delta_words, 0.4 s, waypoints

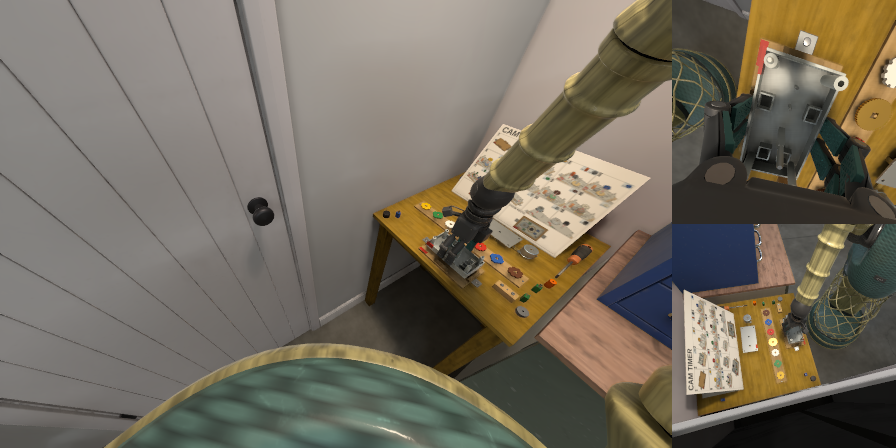R 375 563 430, 0 100 0, 85 0 52, 84. Camera 1414, 0 72 70, 100 0 0

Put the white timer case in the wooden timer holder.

R right 1 down 16 close 9
